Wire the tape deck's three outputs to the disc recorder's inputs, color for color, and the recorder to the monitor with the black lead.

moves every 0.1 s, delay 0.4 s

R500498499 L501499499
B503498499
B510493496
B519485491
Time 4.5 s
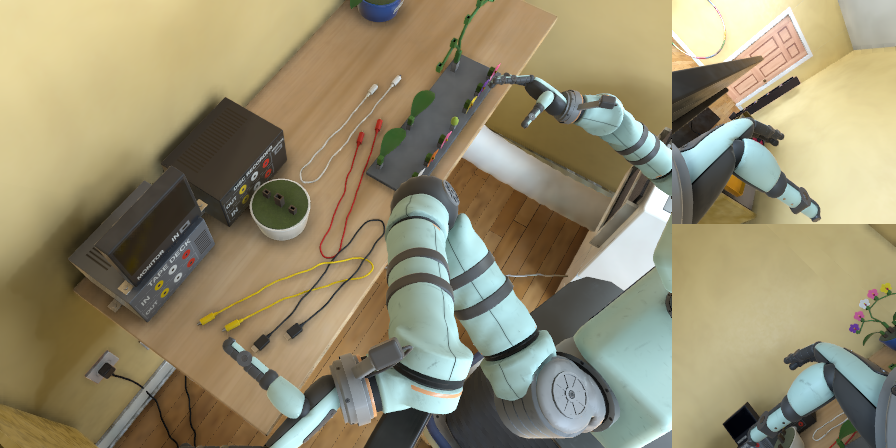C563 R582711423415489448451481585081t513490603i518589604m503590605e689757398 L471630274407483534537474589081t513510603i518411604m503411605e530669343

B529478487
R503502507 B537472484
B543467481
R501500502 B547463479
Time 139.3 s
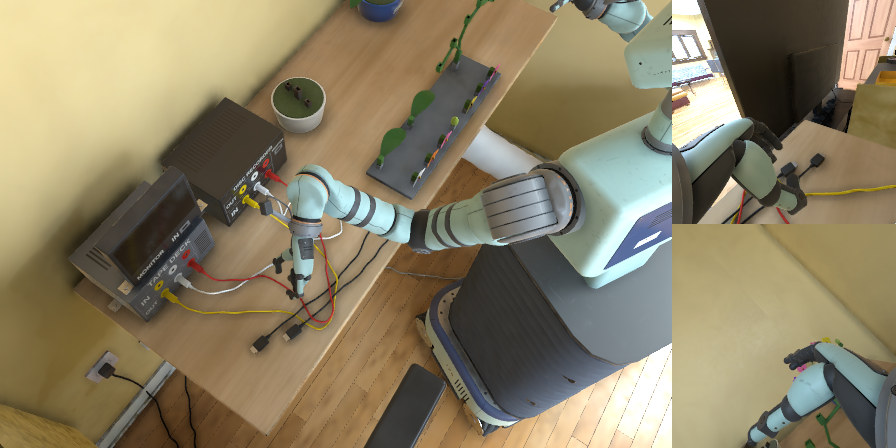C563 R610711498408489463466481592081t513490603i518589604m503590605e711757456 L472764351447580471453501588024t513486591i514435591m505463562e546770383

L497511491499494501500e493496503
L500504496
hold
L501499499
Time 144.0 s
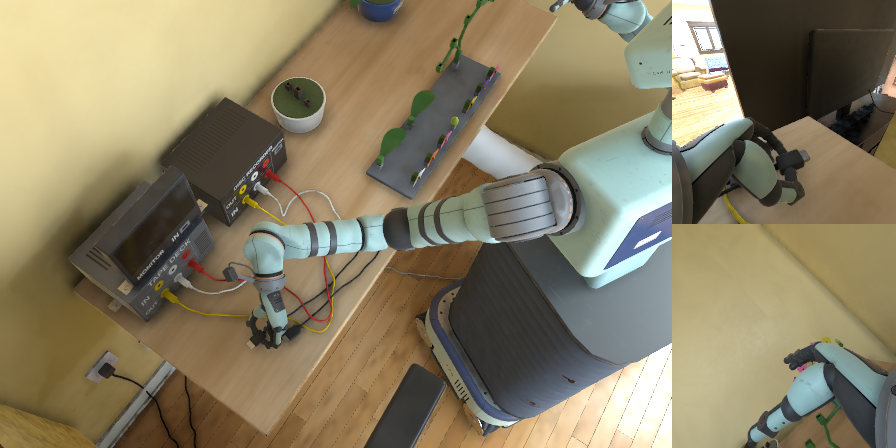C563 R610711498408489463466481592081t513490603i518589604m503590605e711757456 L460782330454577455430499571010t514479590i515450591m506463554e534764382

L497493507501508500500
L494491510501511500500
L492488513500515501500
L492487515501517501500
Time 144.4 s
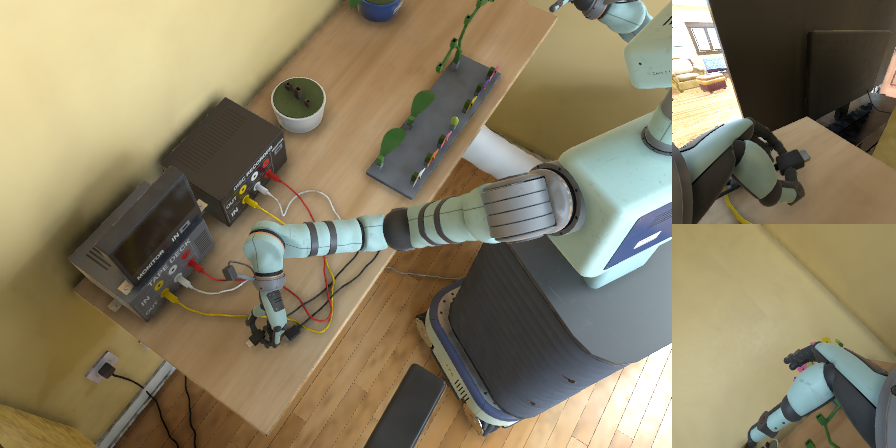C563 R610711498408489463466481592081t513490603i518589604m503590605e711757456 L460782330453577456432500573011t514479591i515450592m506463554e535764382

L492487515501518500500e508507493
L491487516501518500500
L490488516501518500500
L490487516501518501500i500504498
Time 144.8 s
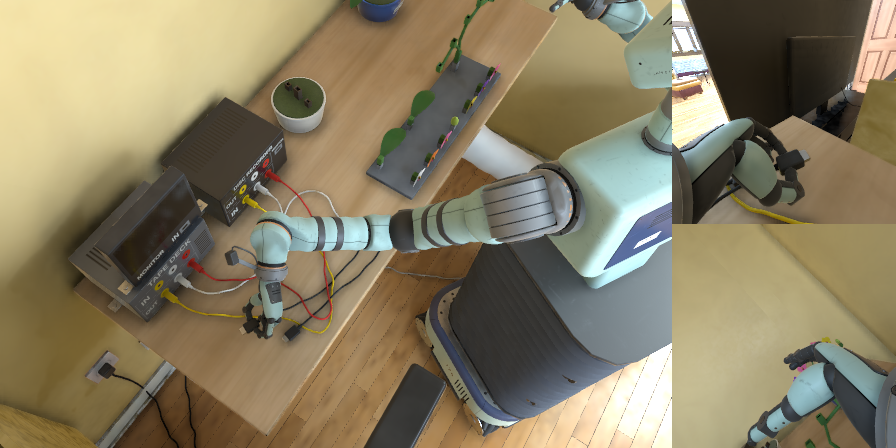C563 R610711498408489463466481592081t513490603i518589604m503590605e711757456 L456778336445577467447499585011t514479591i515450592m506463554e538766382

L490487516501518501500
L491488516501518500500
L490488516501518500500
L490487515501517500500e498501490
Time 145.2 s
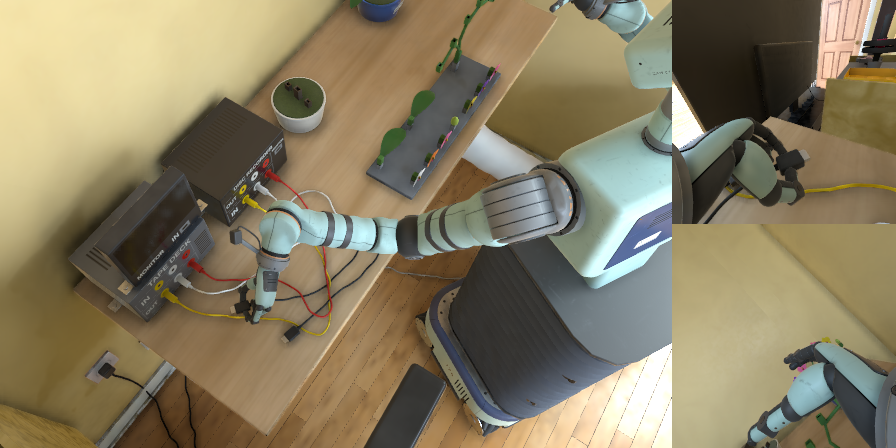C563 R610711498408489463466481592081t513490603i518589604m503590605e711757456 L452773344439577484472498596011t514479591i515450592m506463554e540768380

L490487516501518500500
L490487516501518500500t500497499i501505498
L490487515501518500500t500496498i501506497m500500499
L490487515501518500500t500497498
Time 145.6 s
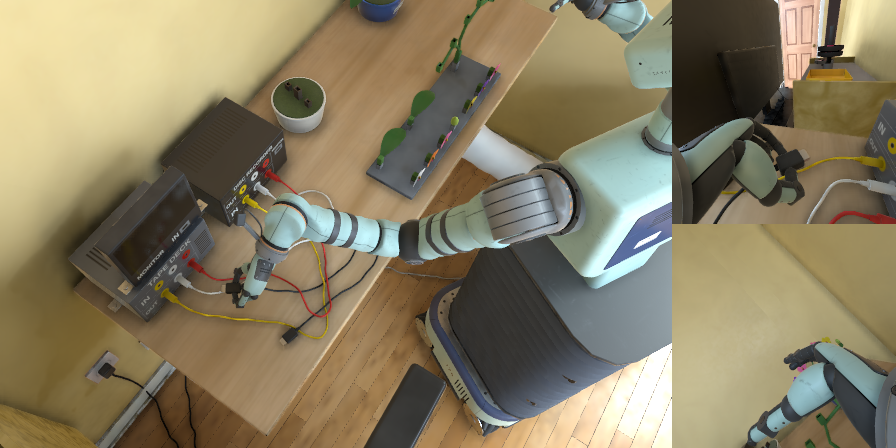C563 R610711498408489463466481592081t513490603i518589604m503590605e711757456 L447768352437577502499497600011t514479591i515450592m506463554e541769377

L489487516501518500500t500497498
L489488516501517500500t500499499i501505498
L488488516501516500500i501506497e489495492
L488490516501515500500t499498498i501507497
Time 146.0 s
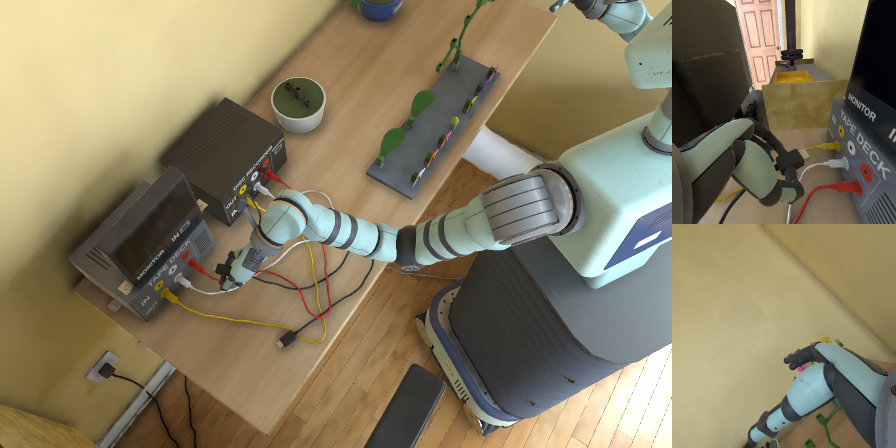C563 R610711498408489463466481592081t513490603i518589604m503590605e711757456 L443763360440578520526496596010t514479591i515449592m506463553e539768374

L488493513501511500500t499496498i501507496
L488495511501507500500t500495498i502508496
L491497508500504500500t500497498i502507496
L494498504t499500498i501505497
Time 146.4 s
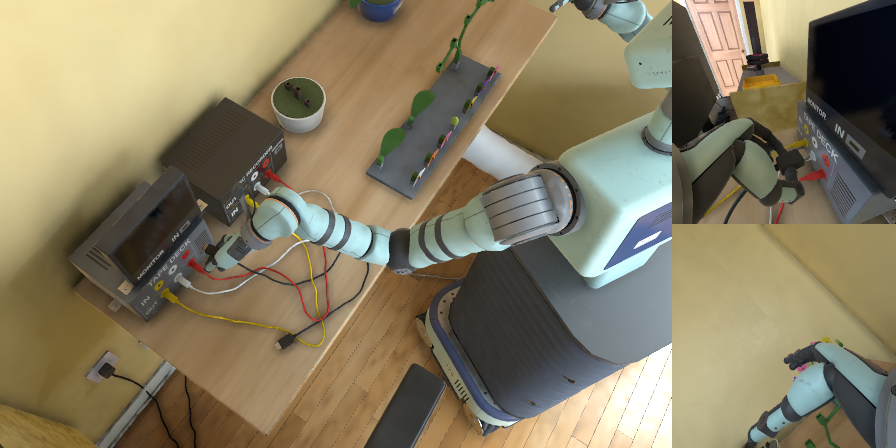C563 R610711498408489463466481592081t513490603i518589604m503590605e711757456 L437759368447578535550495587010t514479591i515450592m506463553e534766371

hold
Li500505498
hold
hold
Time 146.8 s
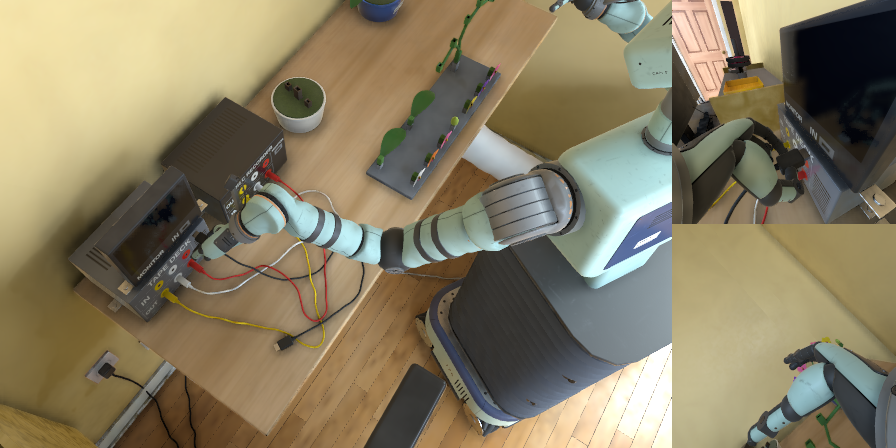C563 R610711498408489463466481592081t513490603i518589604m503590605e711757456 L432758373451578540558494582010t515478591i516449592m506463553e530764370

hold
L496498503500501497500
L492498506500501495500
L492497505499500496500
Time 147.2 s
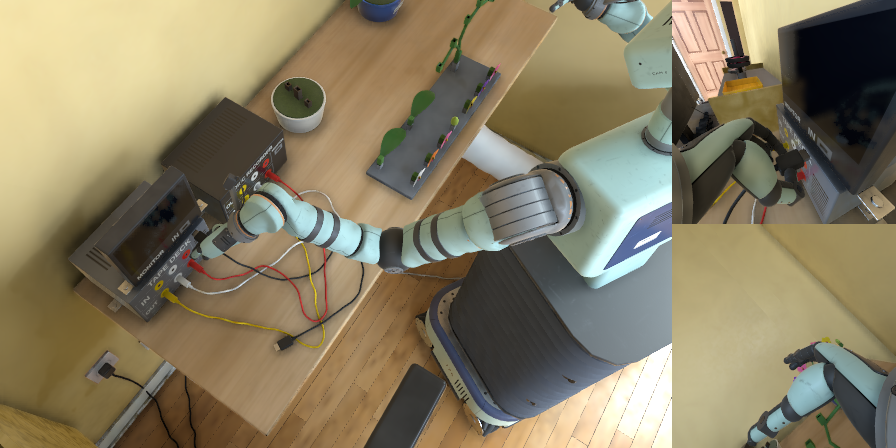C563 R610711498408489463466481592081t513490603i518589604m503590605e711757456 L432758373451578540558494582011t514480590i515450592m506463553e530763370

L494498504
L496498503
L497498502
L497498502
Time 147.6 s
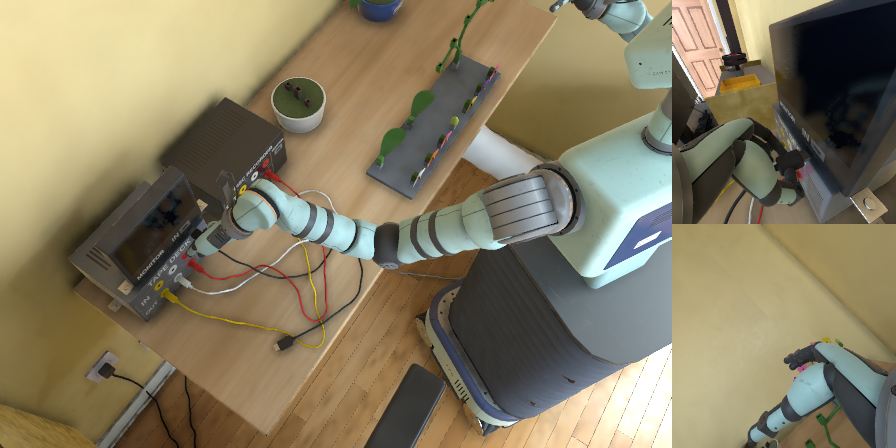C563 R610711498408489463466481592081t513490603i518589604m503590605e711757456 L430758375455580540558492581011t514480590i515450592m506463553e527761372

L498498502
L498498502
L498498502t501498500
Lt501497499i501506497
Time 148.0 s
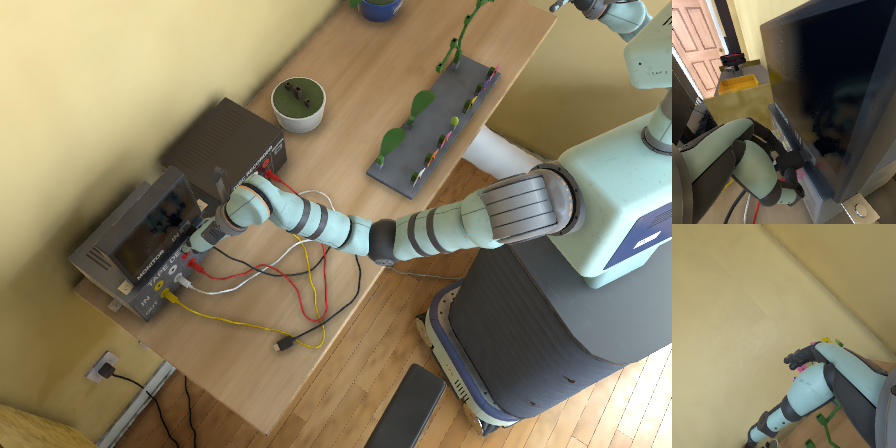C563 R610711498408489463466481592081t513490603i518589604m503590605e711757456 L427758377456581539558492581011t514480590i515450592m506463553e525759373

Lt502496499i501507497
Lt502495498i502508496
Lt502495498i502509495
Lt502494497i502510494
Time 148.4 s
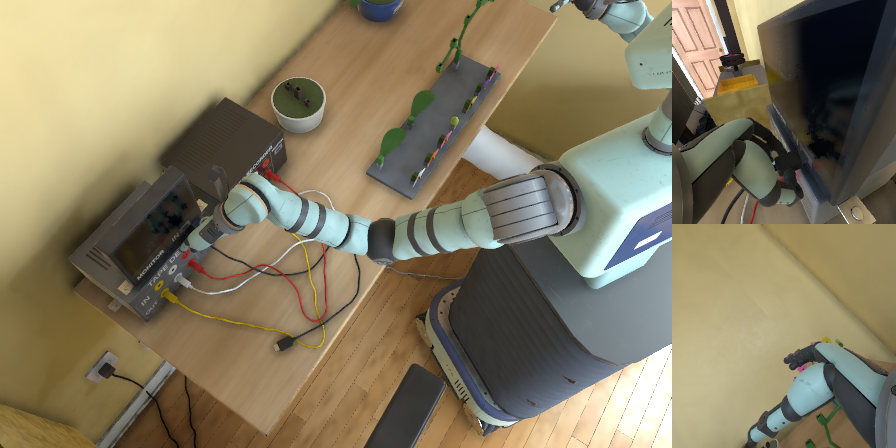C563 R610711498408489463466481592081t513490603i518589604m503590605e711757456 L427758377456580539558492581011t513479590i515450592m506463553e524758373

Lt502491496i502514492
Lt503484492i504519487
L499498501t503483491i504521485
L499498502t504480489i504523484
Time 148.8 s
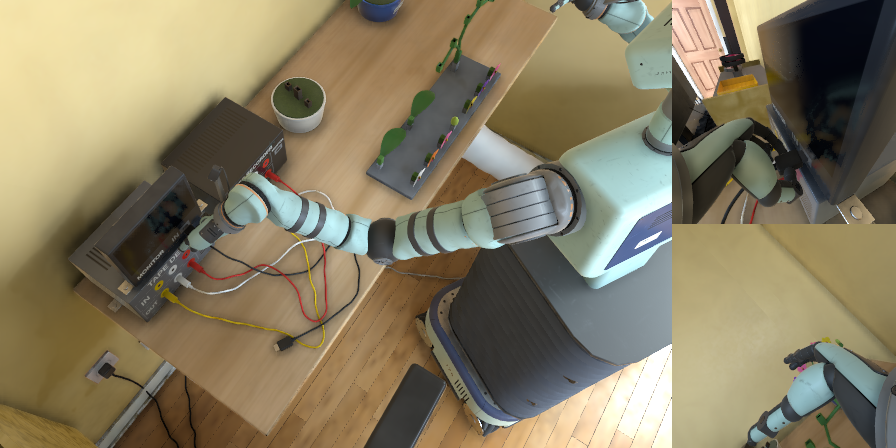C563 R610711498408488463466481592081t513490603i518589604m503590605e711757456 L427757377456580539558492581009t513478591i516449592m506463553e524758373

L498499503
L497499504
L496499504
L495499505
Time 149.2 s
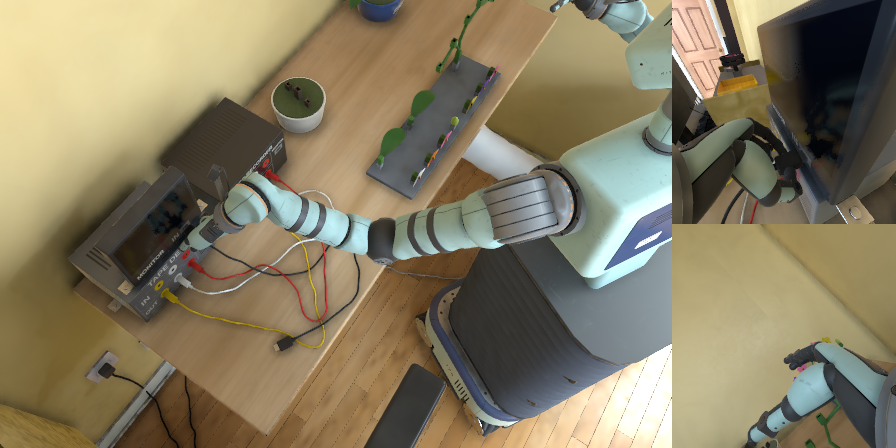C563 R610711498408488463466481592081t513490603i518589604m503590605e711757456 L427757378456580539558492581009t513478591i515449592m506463553e524758373

L494500505
L494500506501501500500
L494500506
L494500506
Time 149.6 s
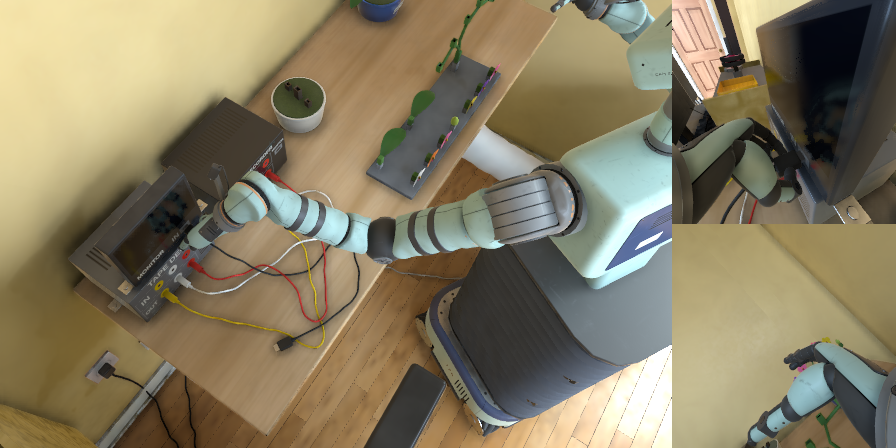C563 R611711497408488463466481592081t513490603i518589604m503590605e711757456 L426757378455581539558492581009t513477592i515449593m506463553e524758374

L494500505
hold
hold
hold
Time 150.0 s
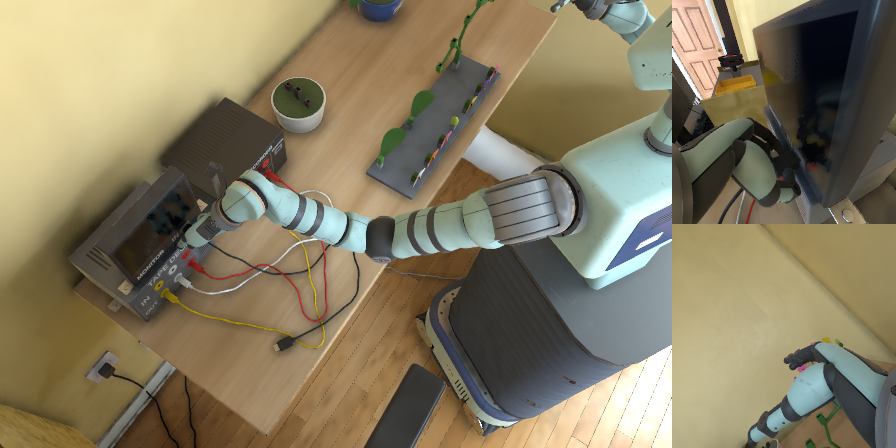C563 R611711497408488463466481592081t513490603i518589604m503590605e711757456 L425757379455580540558492581009t512477591i515448593m506463553e523757374

L498499502t503486494i503517491
L500499500t501497499i501504499
L501498500t500501500i500499500
L500498500500500499500t500502500i499498500e499499497
Lt500503500i499498499
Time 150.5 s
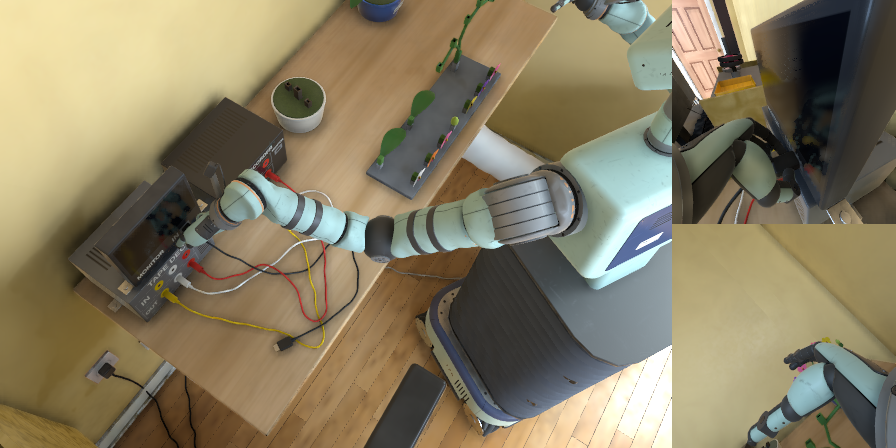C563 R611711497408488463466481592081t513490603i518589604m503590605e711757456 L425757379455580540558492581009t511477591i515448593m506463553e523757374

L501498499t500503500i499498499
L503496498t500507500i499491499m500500502
L504492496t501509500i499489499m500500505
L507487494t502506499m500502506
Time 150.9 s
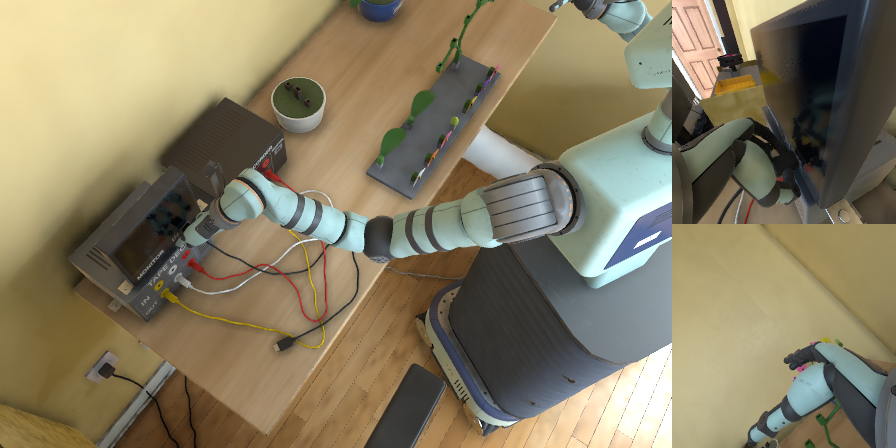C563 R610711498408489463466481592081t513490603i518589604m503590605e711757456 L425757379456580540558492581011t511478591i515446593m506463553e523757373

L511482491t502502499m500501506
L517480487i500499499m500500505
L521480485t501499500
L518484487
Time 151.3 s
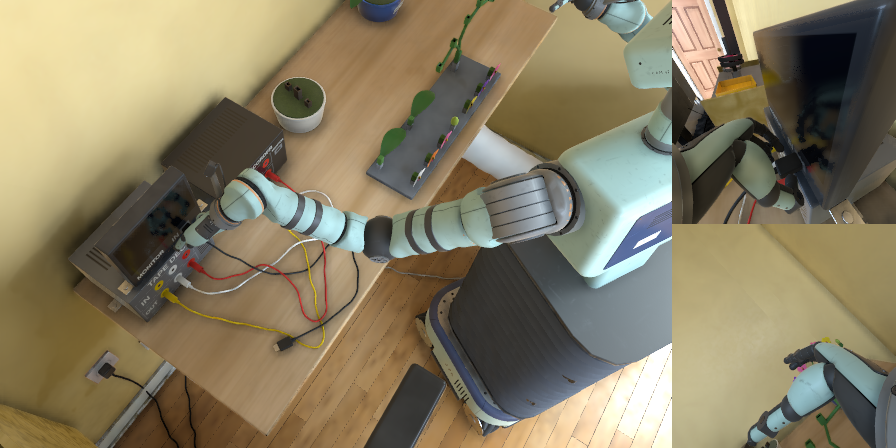C563 R610711498408489463466481592081t513490603i518589604m503590605e711757456 L426755378456581540558491581023t511486591i514437592m506463556e522757373

L513489490
L507494495
hold
L501499499
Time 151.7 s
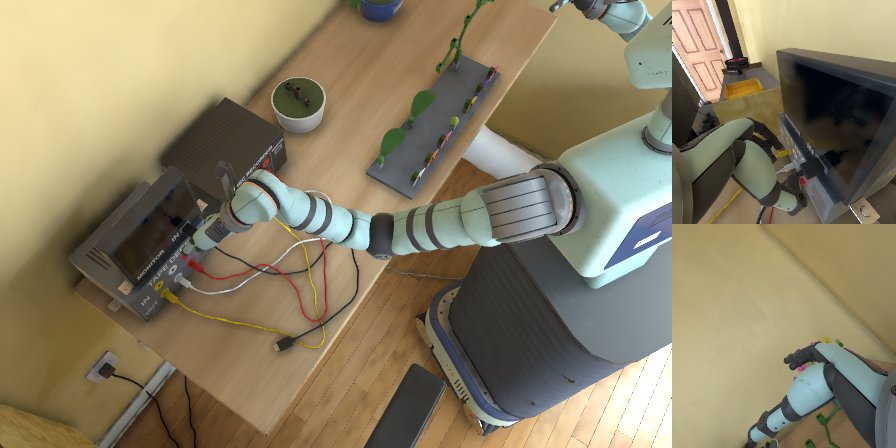C563 R610711498408489463466481592081t513490603i518589604m503590605e711757456 L433747373456580540558492581025t513487591i513435591m506463562e524757375

hold
hold
hold
hold
L502498500
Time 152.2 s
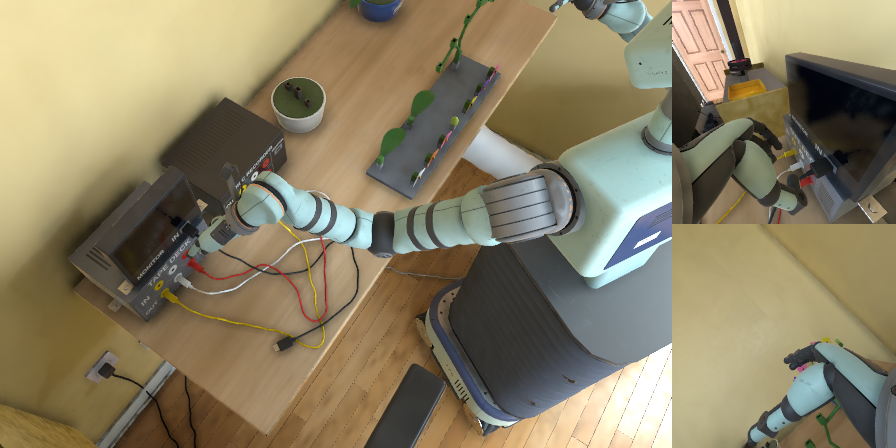C563 R610711498408489463466481592081t513490603i518589604m503590605e711757456 L435746371456581540558492581024t513486591i513435591m506463562e524758376

hold
L501498499
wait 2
L501496501499502501500
L502493504497503501500
L502489508494506502500
L502486511491509502500e497500493
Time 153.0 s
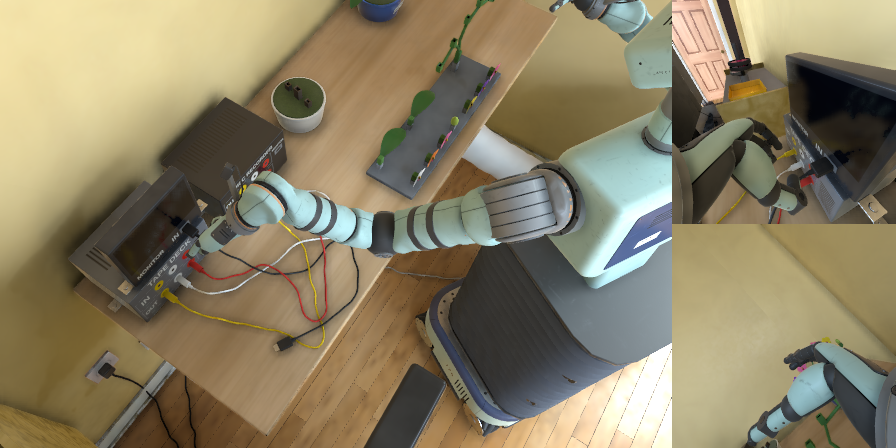C563 R610711498408489463466481592081t513490603i518589604m503590605e711757456 L435745371456581540558491581024t513486591i513435591m506463562e524758376

L503483513489511503500
L503480515488512503500
L503480516487513503500
L504480516487513504500
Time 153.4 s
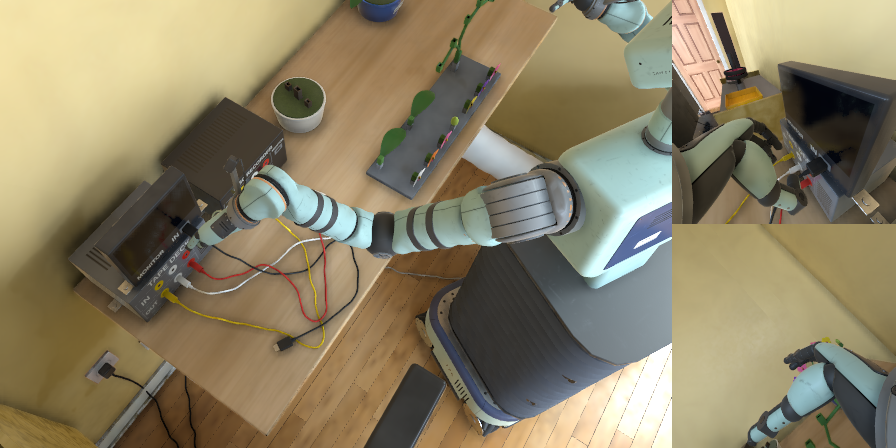C563 R610711498408489463466481592081t513490603i518589604m503590605e711757456 L436743373457582537564498577024t513486591i513435591m506463562e524757376

L504480516488513504500
L503480516488513503500
L503480516487513503500
L504480516487513503500
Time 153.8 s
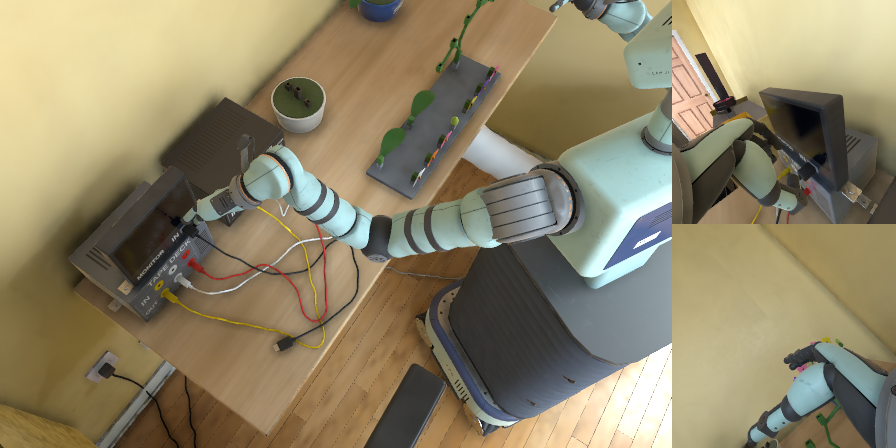C563 R610711498408489463466481592081t513490603i518589604m503590605e711757456 L437735380459587528576516563024t513486591i513435591m506463562e522756373

L504480516488514504500e492491492
L504480516488514504500e491491491
L504481515488513503500
L503481516487513503500
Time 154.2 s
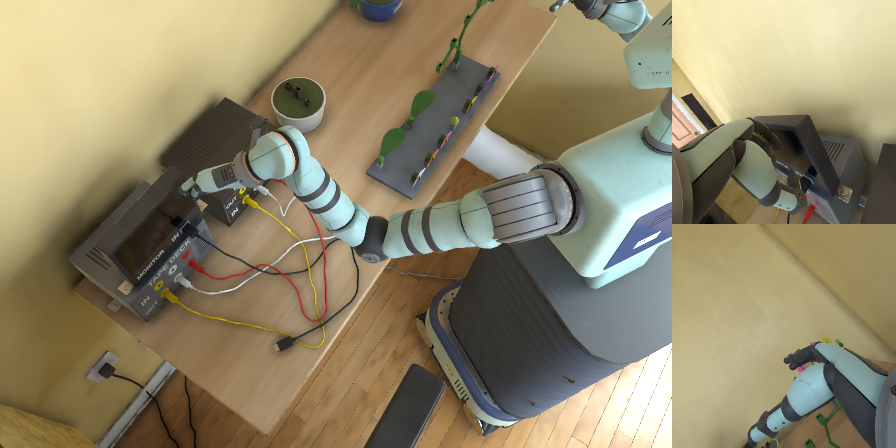C563 R610711498408489463466481592081t513490603i518589604m503590605e711757456 L438727387459590518586530542024t513486591i513435591m506463562e519754372

L503480516487513504500
L504480516488513503500
L504480516488513503500
L504480516487513504500
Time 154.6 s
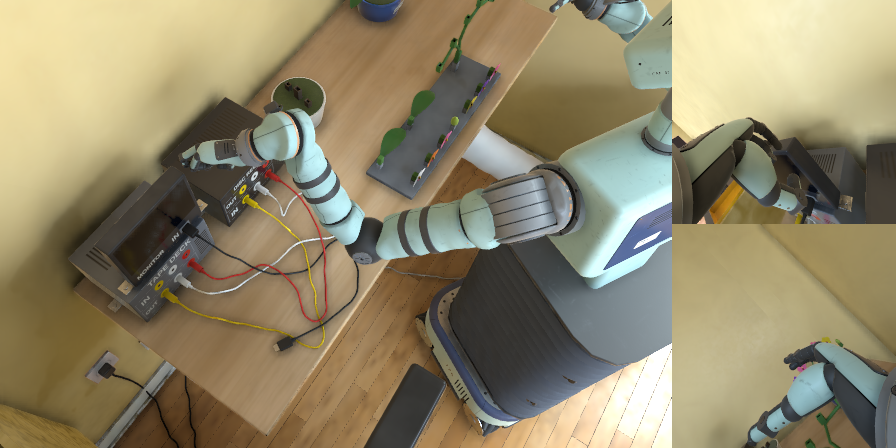C563 R610711498408489463466481592081t513490603i518589604m503590605e711757456 L439719394457590509590541517024t513486591i513435591m506463562e515750369

L504481515487513504500
L505484514488513503500
L505488513487513502500
L506491512486512503500e494489493
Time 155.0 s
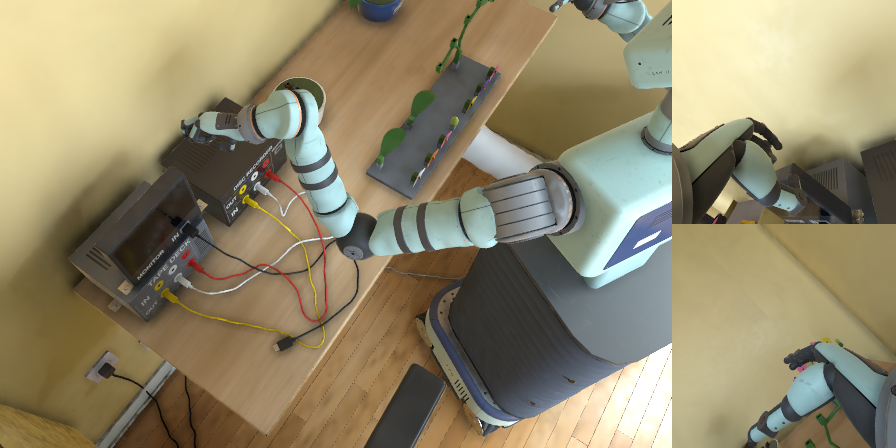C563 R610711498408489463466481592081t513490603i518589604m503590605e711757456 L440711402453589500588546490024t513486591i513435591m506463562e511744369

L507496511486511503500e496492491
L508501509486511502500
L508503508486511502500
L508505508485510502500
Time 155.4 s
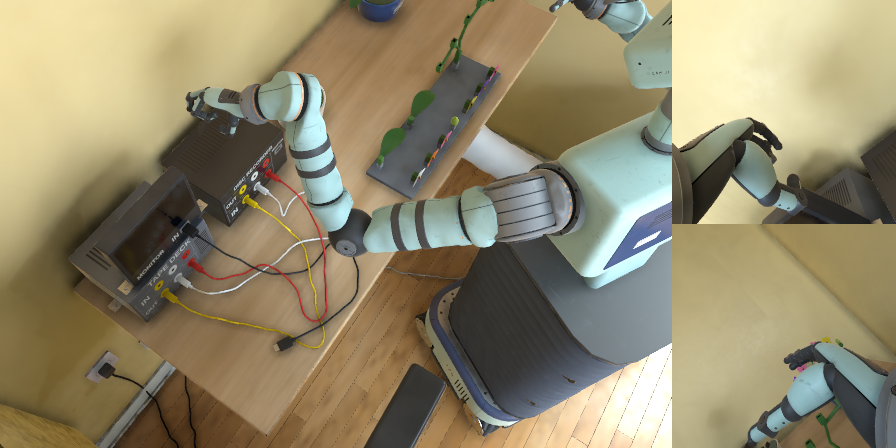C563 R610711498408489463466481592081t513490603i518589604m503590605e711757456 L442705408449585491581545463024t513486591i513435591m506463562e507738368

L508505507485510502500
L508504507485511502500
L508504508485511502500
L508504508485510502500
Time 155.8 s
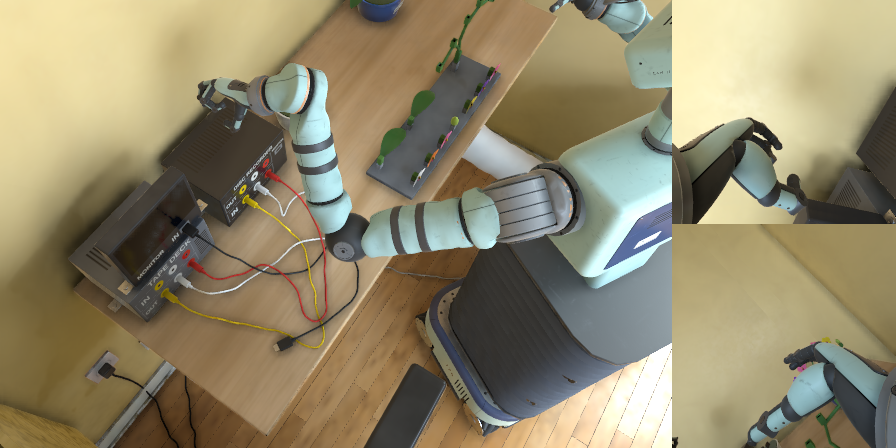C563 R610711498408489463466481592081t513490603i518589604m503590605e711757456 L445706412443580481572538441024t513486591i513435591m506463562e506735364

L508504507485510502500
L508505507485511502500
L508505507485511502500
L508505507485510502500
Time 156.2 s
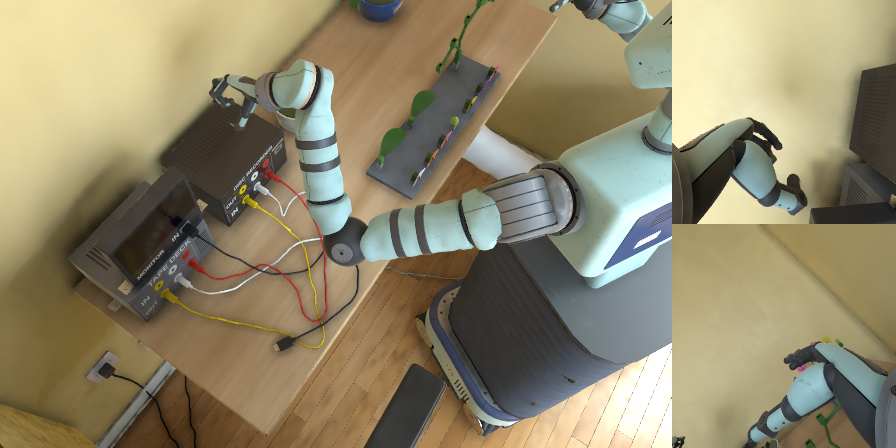C563 R610711498408489463466481592081t513490603i518589604m503590605e711757456 L448709415436572473560524423024t513486591i513435591m506463562e505734361

L508504507485510502500
L508504507485510502500
L508505507485510502500
L508504507485511502500
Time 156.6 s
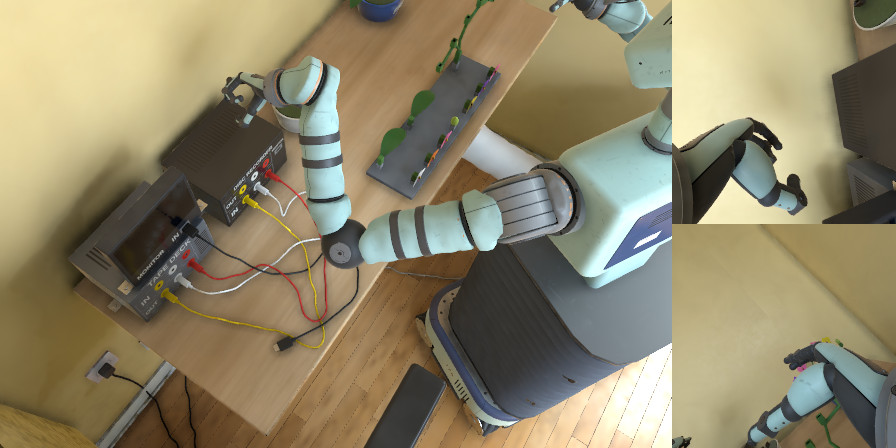C563 R610711498408489463466481592081t513490603i518589604m503590605e711757456 L450711419429562468546506411024t513486591i513435591m506463562e504732359

L508504507485511502500
L508504506486510502500
L505502503492506501500
hold
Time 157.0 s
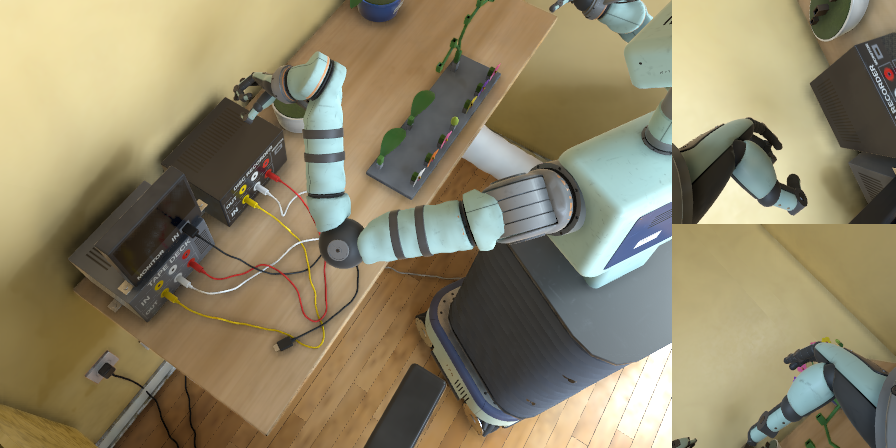C563 R610711498408489463466481592081t513490603i518589604m503590605e711757456 L453714422422552466531485406024t513486591i513435591m506463562e503729358

hold
hold
L504502501494504500500
L507506502487508501500
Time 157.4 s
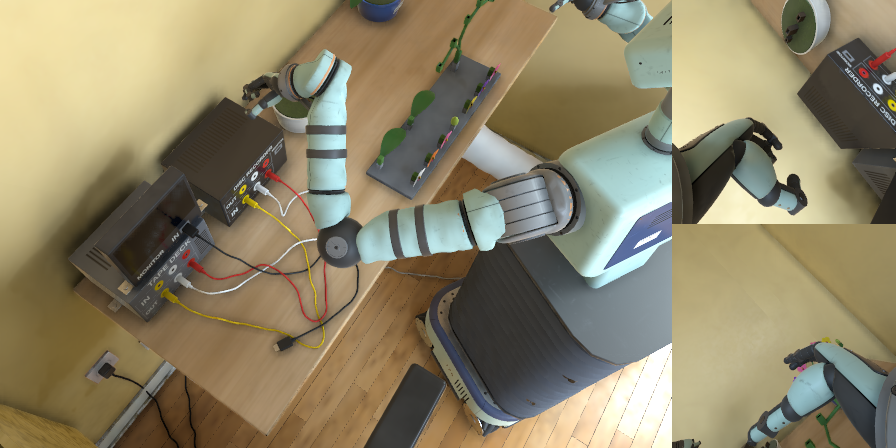C563 R610711498408489463466481592081t513490603i518589604m503590605e711757456 L455715425416544467521471407024t513486591i513435591m506463562e502727358

L507509500484510501500
L507511496484510500500
L506514492485510499500
L506515489485510498500
L506516488484510497500
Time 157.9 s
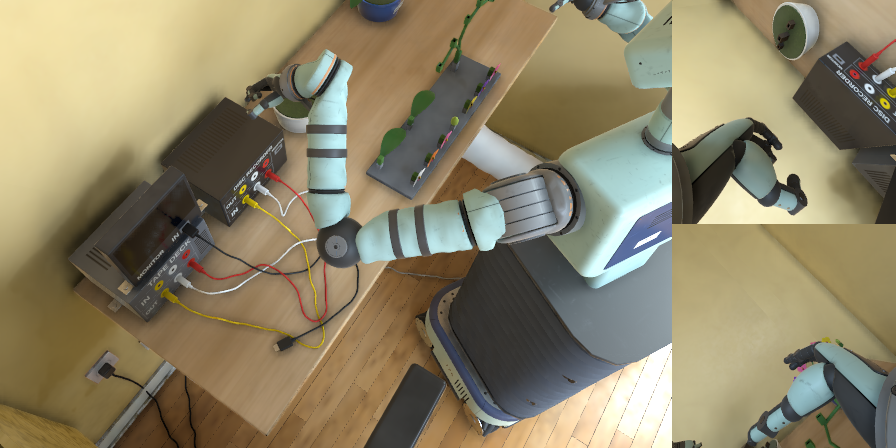C563 R610711498408489463466481592081t513490603i518589604m503590605e711757456 L457717425414540468516462409024t513486591i513435591m506463562e502726357

L505517488484509497500
L505516488484509498500
L505516488484510498500
L505517487485510498500e502501491
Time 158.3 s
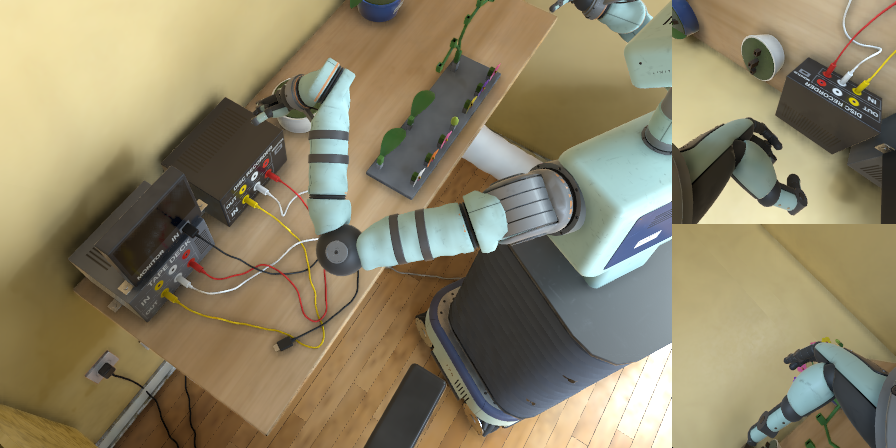C563 R610711498408489463466481592081t513490603i518589604m503590605e711757456 L459723423410534473502441419024t513486591i513435591m506463562e502725353

L505516487485509498500e502502492
L505516488484509498500
L506516488484509498500
L506516488484509497500
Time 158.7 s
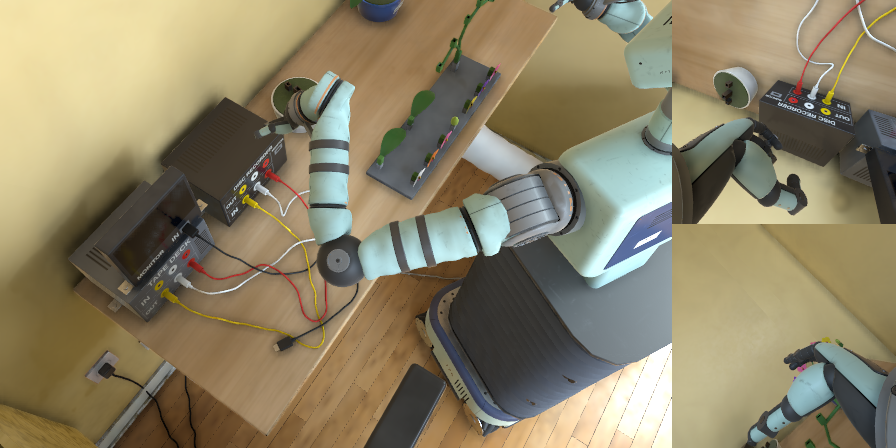C563 R610711498408489463466481592081t513490603i518589604m503590605e711757456 L461731418407531479488423437024t513486591i513435591m506463562e503724347

L505516488484509497500
L505516488485509498500
L505516488485510498500
L505516488484510498500e502502496
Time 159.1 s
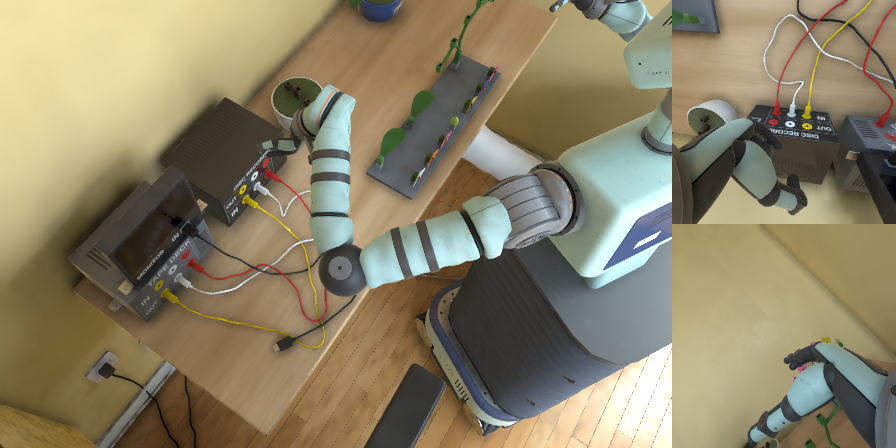C563 R610711498408489463466481592081t513490603i518589604m503590605e711757456 L462740413405529486479411460024t513486591i513435591m506463562e504724343

L505516487484509498500
L506516486484509497500
L506515484484509496500
L506513481485508495500
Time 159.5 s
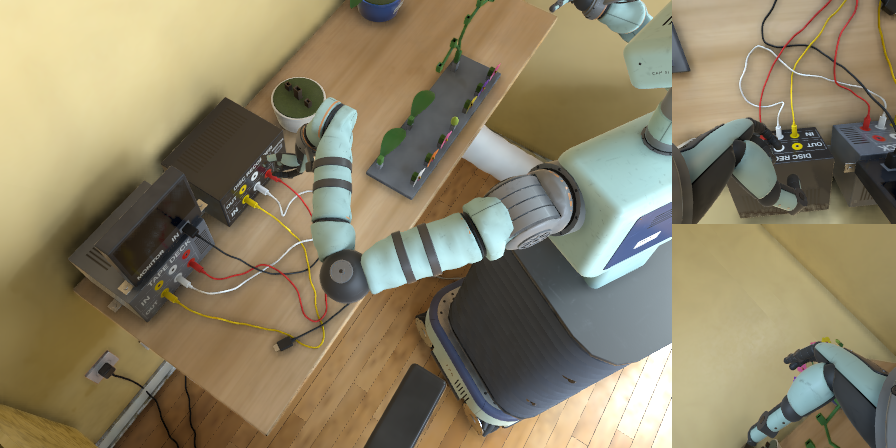C563 R610711498408489463466481592081t513490603i518589604m503590605e711757456 L464747408405529493472405486024t513486591i513435591m506463562e504722340

L507513476485507494500
L507511470486507492500e504492485
L508511467486506490500e505491483
L508510465485505490500e505489483
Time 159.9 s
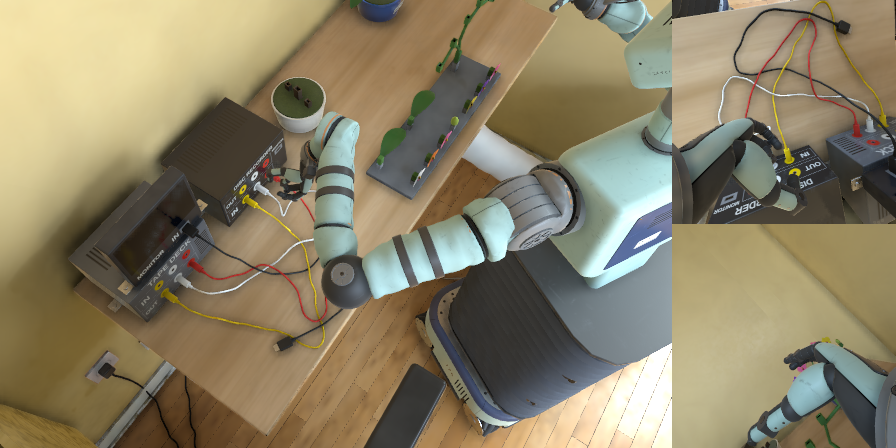C563 R610711498408489463466481592081t513490603i518589604m503590605e711757456 L466755402405532499468406514024t513486591i513435591m506463562e505722337

L508509465485505490500
L508510465485505490500
L508510465485505490500
L508510465485504490500e506494487
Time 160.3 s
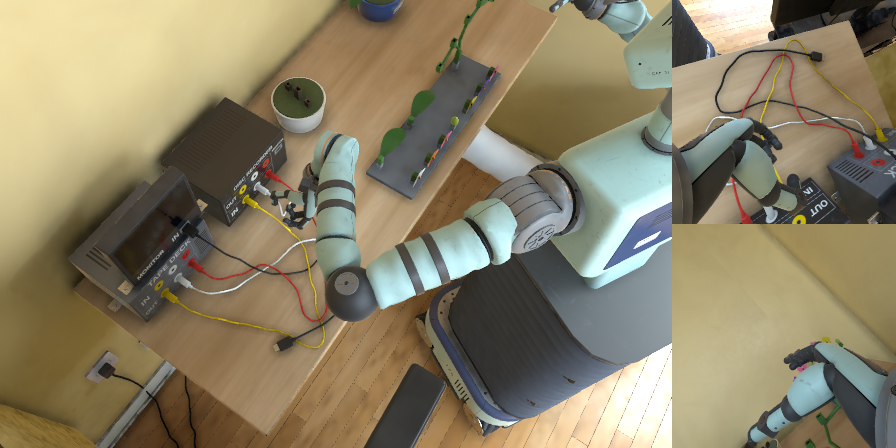C563 R610711498408489463466481592081t513490603i518589604m503590605e711757456 L469762390410543501460417538024t513486591i513435591m506463562e506718330

L508510465485504490500e506496488
L508511464485505489500
L508510465486505490500
L508510466486505490500
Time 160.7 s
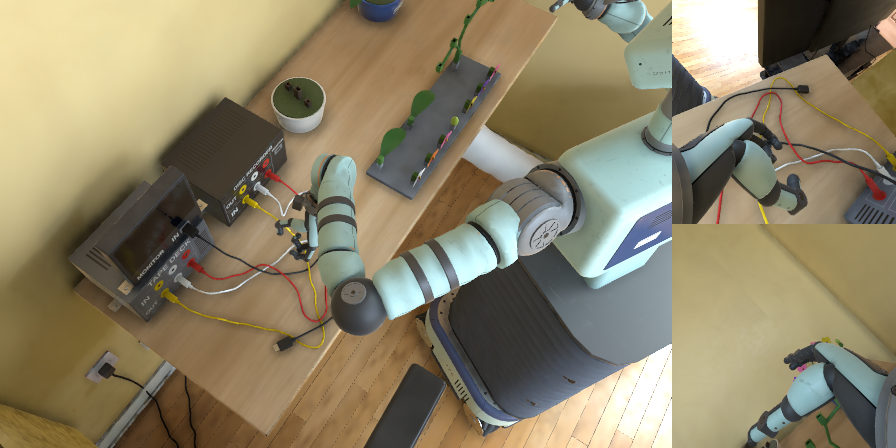C563 R610711498408489463466481592081t513490603i518589604m503590605e711757456 L472767374417556497453435560024t513486591i513435591m506463562e509712323

L508511466485505490500
L508511465485505490500e505500493
L508510466485505490500e505502493
L508509470487505491500
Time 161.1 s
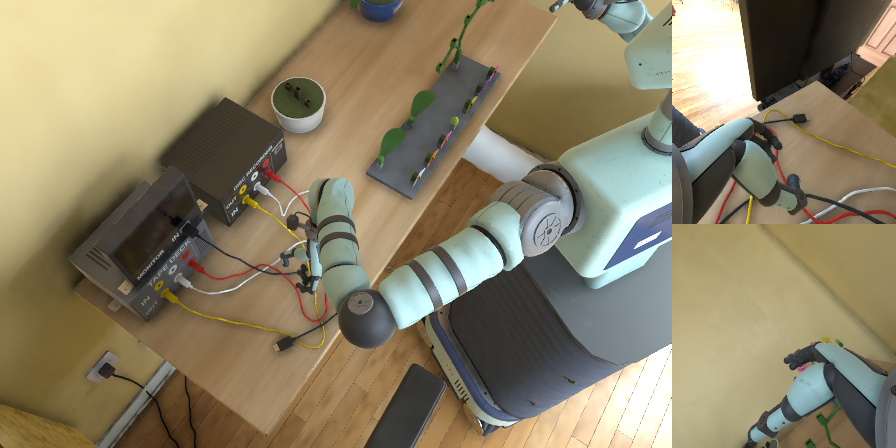C563 R610711498408489463466481592081t513490603i518589604m503590605e711757456 L476773358427567489450457575024t513486591i513435591m506463562e512710317

L506507474489504492500
L505505481492503495500
L504503488495502497500
hold
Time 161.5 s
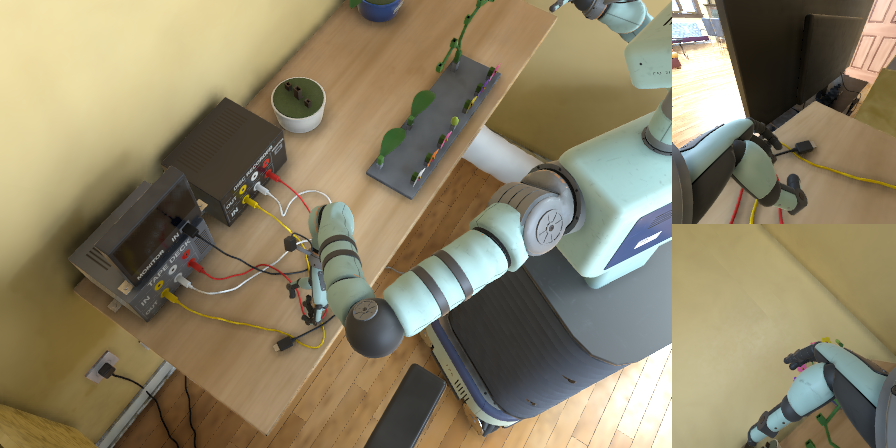C563 R610711498408489463466481592081t513490603i518589604m503590605e711757456 L479779343436574479452484586024t513486591i513435591m506463562e514710313

hold
hold
L496503497500496500500
L490508494500492500500
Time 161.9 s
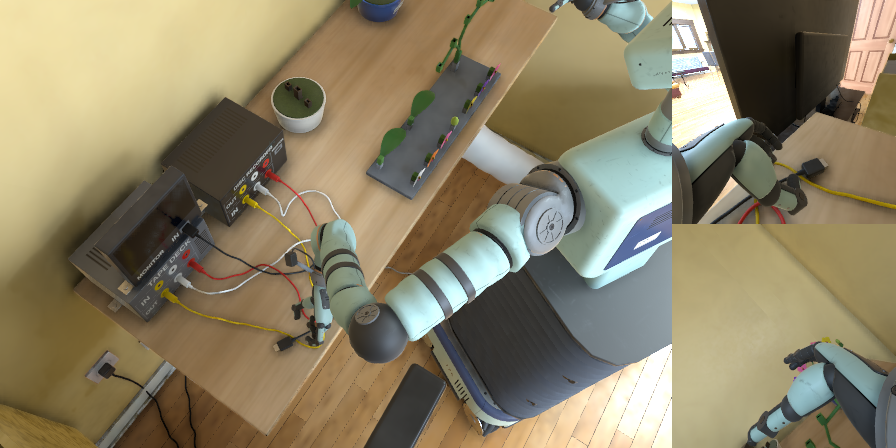C563 R610711498408489463466481592081t513490603i518589604m503590605e711757456 L481782334442576472456499590024t513486591i513435591m506463562e516710312

L485512491500488500500
L483515490500486500500
L486515492500489500500
L492512494500494500500e503519503
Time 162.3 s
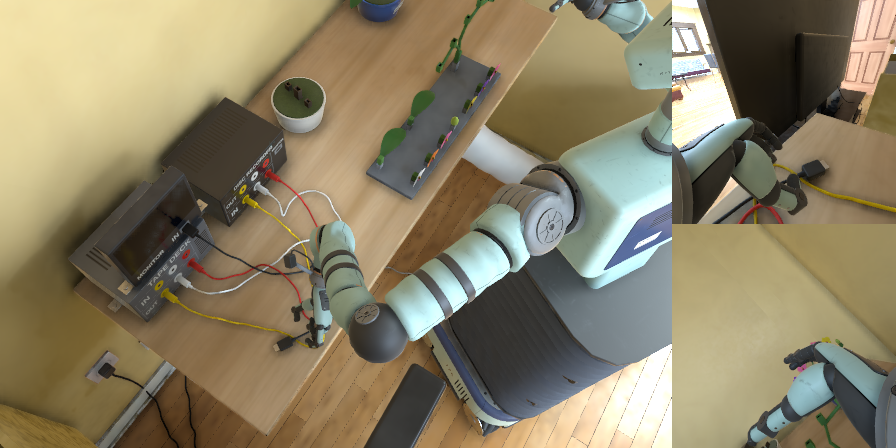C563 R610711498408489463466481592081t513490603i518589604m503590605e711757456 L480783333443576470454500589024t513486591i513435591m506463562e515711312

L497508496
L500504498
L501502499
Lm499500502
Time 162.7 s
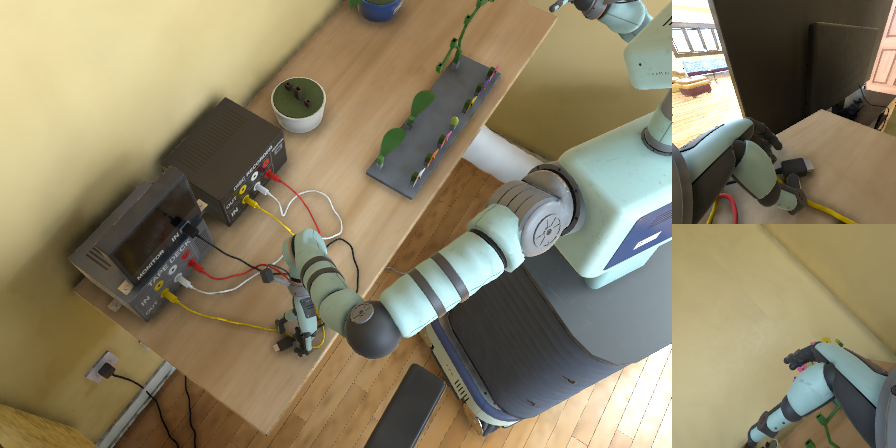C563 R610711498408489463466481592081t513490603i518589604m503590605e711757456 L473790330450577460439501579024t513486591i513435591m506463562e514718316

hold
hold
Lm500500503
Lt500497499i500503500
